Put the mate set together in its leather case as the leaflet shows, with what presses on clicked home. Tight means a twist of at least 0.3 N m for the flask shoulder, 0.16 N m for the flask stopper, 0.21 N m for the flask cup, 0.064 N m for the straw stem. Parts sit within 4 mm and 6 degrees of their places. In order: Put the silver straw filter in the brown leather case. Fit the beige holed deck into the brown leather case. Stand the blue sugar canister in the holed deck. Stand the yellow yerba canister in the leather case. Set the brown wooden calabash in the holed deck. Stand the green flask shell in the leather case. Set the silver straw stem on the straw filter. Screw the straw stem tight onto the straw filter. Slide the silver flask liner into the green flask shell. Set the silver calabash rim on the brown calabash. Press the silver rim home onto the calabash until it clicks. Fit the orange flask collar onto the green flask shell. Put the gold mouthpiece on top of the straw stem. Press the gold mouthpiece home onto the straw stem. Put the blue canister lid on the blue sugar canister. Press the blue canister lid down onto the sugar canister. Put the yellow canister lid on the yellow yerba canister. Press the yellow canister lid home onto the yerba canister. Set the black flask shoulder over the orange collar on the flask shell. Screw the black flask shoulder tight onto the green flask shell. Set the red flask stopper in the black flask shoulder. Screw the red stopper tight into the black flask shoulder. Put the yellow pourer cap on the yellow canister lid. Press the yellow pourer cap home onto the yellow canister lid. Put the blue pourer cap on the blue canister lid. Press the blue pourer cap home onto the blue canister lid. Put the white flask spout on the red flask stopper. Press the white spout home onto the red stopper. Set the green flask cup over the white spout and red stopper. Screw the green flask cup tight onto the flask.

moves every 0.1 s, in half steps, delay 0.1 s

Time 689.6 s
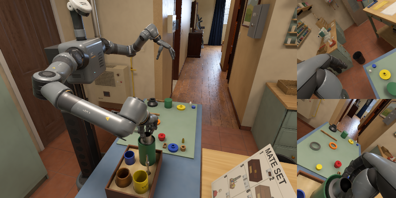C527 R490613383500600504544496590031t516522623i526569625m506569624r487542557e401553383 L526572549499600499401499512096t517513622i529394623m506393625r482393621e454569615

R499496502
hold
R499500502
R499512502
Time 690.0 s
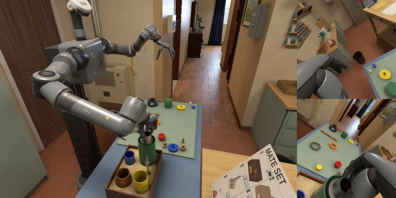C527 R490613383500600504544496590031t516522623i526569625m506569624r487542557e401553383 L526572549499600499401499512096t517513622i529394623m506393625r482393621e454569615

R499524502
R497524501
R500514500t505528492r500501500
R500504500
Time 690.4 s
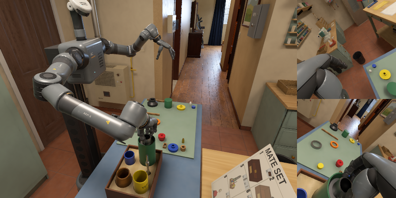C527 R490618383500600504544496590031t517522623i526569625m506569624r487542557e402555383 L526572549499600499401499512096t517513622i529394623m506393625r482393621e454569615

hold
hold
hold
R500496500
R500492500
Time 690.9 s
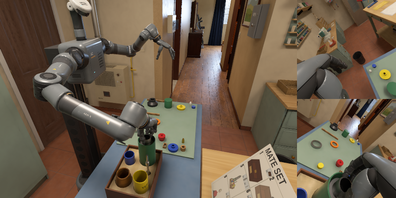C527 R490618384500600504544497590031t518522623i526569625m506569624r486543557e402555383 L526572549499600499401499512096t517513622i529394623m506393625r482393621e454569615

R503492499
hold
R500502500
R500506500t502522494i499488497m500491497
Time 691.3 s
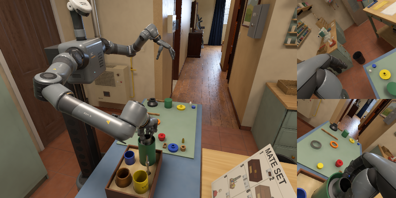C527 R490617383500600504544496590031t518522623i526569625m506569624r486543557e402555383 L526572549499600499401499512096t517513622i529394623m506393625r482393621e454569615

Rt501507499i500496499m500497499
Rt500499500i500501500m500501500
Rt500499500i500501500m500501500
Rt500499500i500502500m500502500
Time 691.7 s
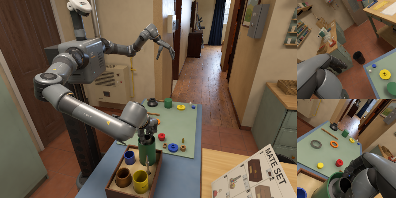C527 R490618383500600504544496590035t517520624i526571625m506571624r486543557e402555383 L526572549499600499401499512096t517513622i529394623m506393625r482393621e454569615

Rt500498500i500502500m500502500
Rt500495500i501505500m500506500r500499501
Ri501505500m500506500r500499505
Rt500497500m500504500r500498506
Rt499500500r500498506
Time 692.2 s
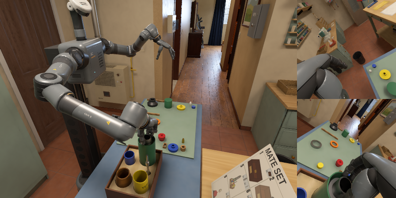C527 R490618383500600504544496590044t517516624i526576625m506576624r487542559e402555383 L526572549499600499401499512096t517513622i529394623m506393625r482393621e454569615

Rr500499505
hold
Rr500500502
hold
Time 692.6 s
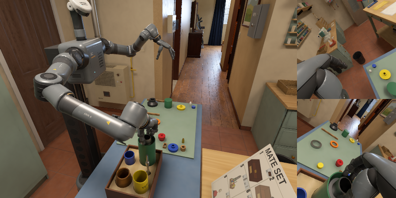C527 R490618383500600504544496590045t517516624i526577625m506578624r487540566e402555383 L526572549499600499401499512096t517513622i529394623m506393625r482393621e454569615

R500498500
R500490500
R500484500
R500488500
hold
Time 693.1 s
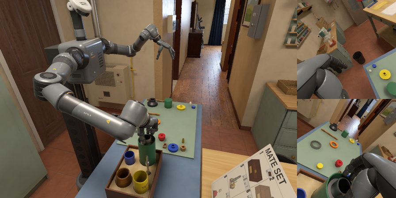C527 R490616383500600504544497590045t516516624i526577625m506578624r487540566e402554383 L526572549499600499401499512096t517513622i529394623m506393625r482393621e454569615

hold
hold
R499482502
R498464510t500497500i500503500m500503500
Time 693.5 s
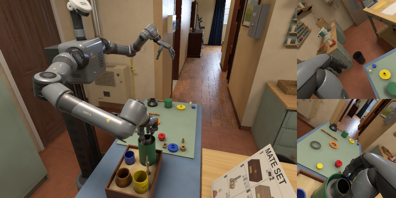C527 R490614383500600504544496590045t516516624i526577625m506578624r487540566e402554383 L526572549499600499401499512096t517513622i529394623m506393625r482393621e454569615

R491464533500502500500t500492500i501508500m500508500
R484476559500504500500t500487500i501513500m500513500e466472493
R478494582500506500500t500487500i501513500m500513500
R473512598500506500500
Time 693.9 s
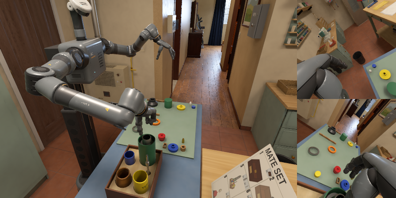C527 R487609395500600503547497588070t516504624i528590625m506590624r487540566e395547382 L526572549499600499401499512096t517513622i529394623m506393625r482393621e454569615

R472528606500508500500
R472538610500508500500
R473548608500506500500
R473556602500506500500
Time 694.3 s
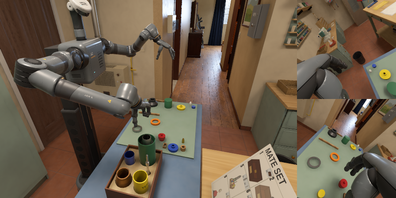C527 R481617419500600502552498586077t516500624i528594625m506594624r487540566e391541383 L526572549499600499401499512096t517513622i529394623m506393625r482393621e454569615

R475562598500508500500
R477566595500506500500
R476570592500506500500
R478574587498506499500
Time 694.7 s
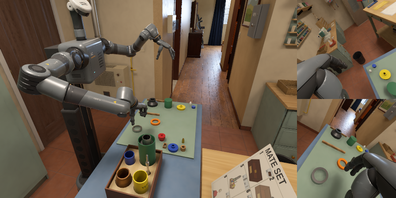C527 R475632440500600502556499583078t516500624i528594625m506594624r487540566e393550382 L526572549499600499401499512096t517513622i529394623m506393625r482393621e454569615

R481576575498504499500
R484574563500504500500
R490560542
R495542520
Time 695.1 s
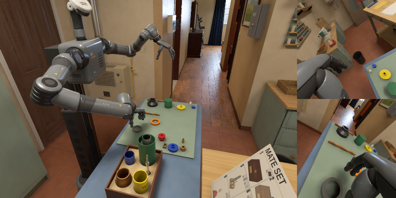C527 R472648454500600501559499581078t516500624i528594625m506594624r487540566e399562384 L526572549499600499401499512096t517513622i529394623m506393625r482393621e454569615

R496524505
hold
hold
hold
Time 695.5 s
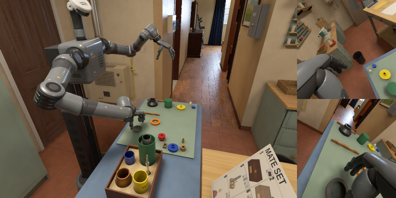C527 R472651455500600501559499581078t516500624i528594625m506594624r487540566e399564384 L526572549499600499401499512096t517513622i529394623m506393625r482393621e454569615

R501518498501500498500
R501534498
R499532497501502498500
R498524499t500502500i500498500m500497500
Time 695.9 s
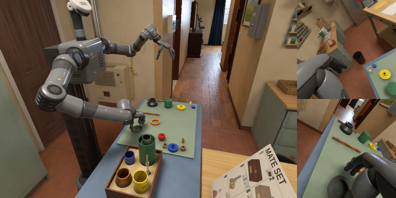C527 R472656455501600502559498581078t516500624i528594625m506594624r487540566e399568385 L526572549499600499401499512096t517513622i529394623m506393625r482393621e454569615

R500518500t500504500i500496500m500495500
R500512500t500504500m500495500
Rt500504500i500496500m500495501
Rt500504500i500496500m500495500
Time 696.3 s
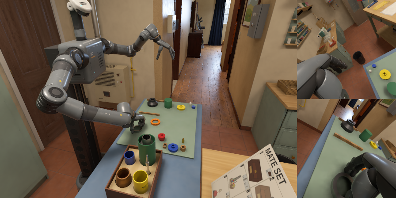C527 R472659454501600502559498580069t516503624i527589625m506588624r487540566e399570385 L526572549499600499401499512096t517513622i529394623m506393625r482393621e454569615

Rt500504500i500496500m500495500
Rt500504500i500496500m500495500
Rt500504500i500496500m500495500
Rt501500500i500496500m500499500
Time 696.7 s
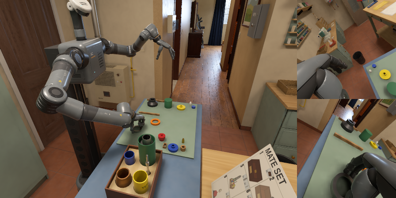C527 R472659454501600502559498580060t517507624i527584625m506583625r487540566e399570385 L526572549499600499401499512096t517513622i529394623m506393625r482393621e454569615

Rt500499500i500496500m500501500
Ri500496500
R500496500t500505500i500499500m500498500
R500480496t501514500i500496500m500493499r500500498
R500460487t501522498i499492499m500490498r500500497
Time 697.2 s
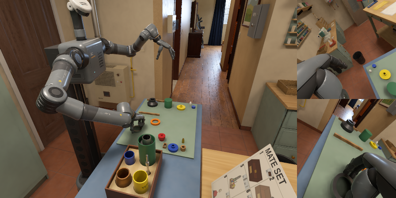C527 R472657454501600502559498580058t517508624i527582625m506582625r487540566e399568385 L526572549499600499401499512096t517513622i529394623m506393625r482393621e454569615

R499442464500498500500t501522498i499490499m500490498r500500497
R495432438500494500500t501522498i499488499m500488498r500500497
R492432417500490500500r500500497
R492436402500488500500r500500497
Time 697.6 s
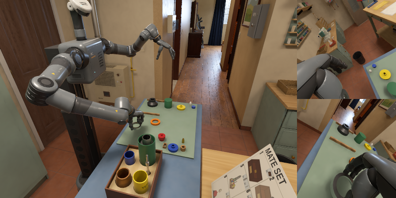C527 R471643442501600501556498583056t516509624i527581625m506582625r487540562e392555382 L526572549499600499401499512096t517513622i529394623m506393625r482393621e454569615

R493438394500488500500r500500497
R493440389499488502500
R492446387499488502500t503522498r500501498
R493450385500490500500
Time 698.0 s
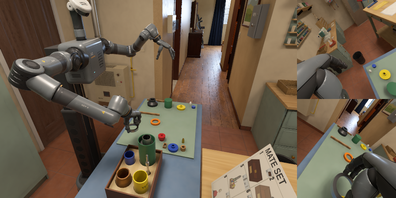C527 R469630418501600501548498588056t516509624i527581625m506581625r487541559e386539383 L526572549499600499401499512096t517513622i529394623m506393625r482393621e454569615

R492456382500488500500
R491460380499488502500r500501499
R490466377499488502500
R491474375500486500500
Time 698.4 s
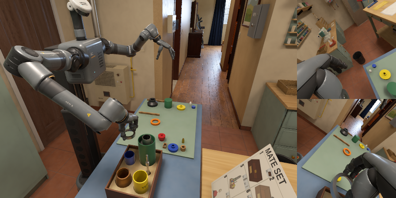C527 R468621392501600502540498592056t517509624i527581625m506581625r487542557e387533384 L526572549499600499401499512096t517513622i529394623m506393625r482393621e454569615

R491484380499486502500
R490494386497488501500
R492508402497488501500
R493524420499490502500
